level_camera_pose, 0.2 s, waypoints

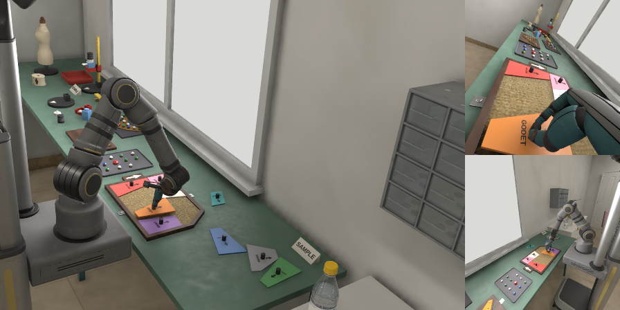R -185 934 1486, -32 95 0, -7 -3 100, 3, tips 13 28 104, 13 50 105, 5 37 53. Base. Camera 1739, 4 44 90, 100 -9 0
R454733622468595500493497600003t500500500i500500500m500500500 B500500500

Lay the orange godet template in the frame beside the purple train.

R454736621464593502493495600000t501510497i502491496 B500499500
